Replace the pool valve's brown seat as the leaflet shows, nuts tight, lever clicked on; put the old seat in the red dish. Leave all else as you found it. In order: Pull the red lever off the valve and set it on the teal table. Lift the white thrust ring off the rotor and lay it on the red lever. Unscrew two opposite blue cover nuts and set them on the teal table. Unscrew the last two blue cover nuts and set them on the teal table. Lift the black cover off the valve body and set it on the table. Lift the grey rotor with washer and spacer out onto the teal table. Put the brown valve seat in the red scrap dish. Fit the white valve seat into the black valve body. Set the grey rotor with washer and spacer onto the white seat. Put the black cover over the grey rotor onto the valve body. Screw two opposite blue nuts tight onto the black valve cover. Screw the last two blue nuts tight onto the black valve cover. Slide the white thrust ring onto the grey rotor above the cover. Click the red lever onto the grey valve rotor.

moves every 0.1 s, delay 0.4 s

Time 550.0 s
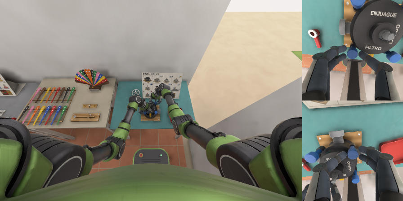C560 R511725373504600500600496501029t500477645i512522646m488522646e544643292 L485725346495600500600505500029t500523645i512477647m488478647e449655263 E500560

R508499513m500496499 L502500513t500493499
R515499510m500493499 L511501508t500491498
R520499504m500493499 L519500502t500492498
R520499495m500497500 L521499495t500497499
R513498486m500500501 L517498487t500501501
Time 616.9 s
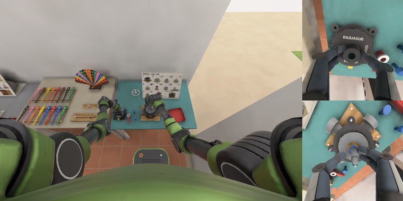C560 R497725360503600497571496430028t500477645i512522647m488522646e543652272 L417747355498600500600502500031t500525645i512477646m488476647e428645286 E500560

Rt500504500i500495500m500496500 L501489499
Rt500504500i500495500m500496500 L501482499i500498500
Rt500504500i500495500m500496500 L504477499500499500500
Rt500504500i500495500m500495500 L516476503500491500500
Rt500504500i500497500m500495500 L532480508500482501500
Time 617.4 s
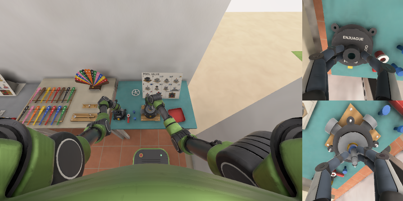C560 R498725360504600497571495430017t500483645i512515647m488517646e543652271 L417746355498600500600502501042t500530645i512471646m488470647e428646286 E500560

Rt500503499i500496499m500497499 L550489514499471501500
Rt500511495i500490495m500492496 L564497518499463502500
Rt500518490i500485492m500486493 L573505521500458501500
Rt500519490i500484492m500485493 L575509521500455501500
Rt500519490m500485493 L566510518500451501500
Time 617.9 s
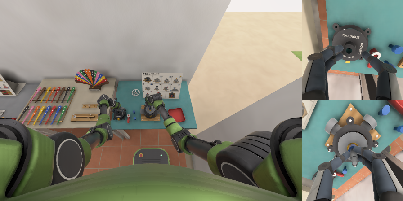C560 R498725360504600497571495430008t500487646i512511647m488512647e543652272 L421739356498600500600502508045t500532645i512469646m488469647e432649280 E500560

Rt500518491 L554508514501449501500
R500494499i500486494 L535505509501452501500
R500490499m500484493 L520502505502459500500
R500484499 L509500502502472499500
R502481499
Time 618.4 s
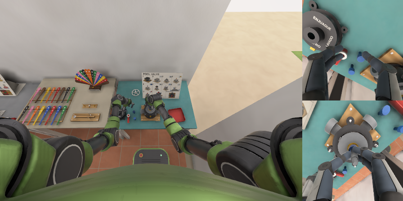C560 R498725360504600497571495430003t500489644i512508646m488511646e543652271 L446740364495600496581506558045t500532645i512469646m488469647e441651276 E500560

R510475504
R522473510
R539478519
R552486526
R562494531
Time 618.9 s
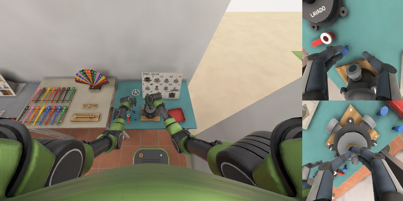C560 R498722360503600497571495430003t500489644i512507646m488511646e543652271 L454742366497600495543506590045t500532645i512469646m488469647e445652273 E500560

R564501533
R562514531
R556527528
R548543523
R541551520
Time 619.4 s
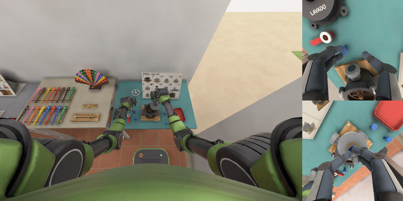C560 R512715367503600497571495430003t500489644i512507646m488511646e546652274 L455742367498600495542505591045t500532645i512469646m488469647e445652273 E500560

R531553515
R523548511
R514539505
R507530501
R503520499
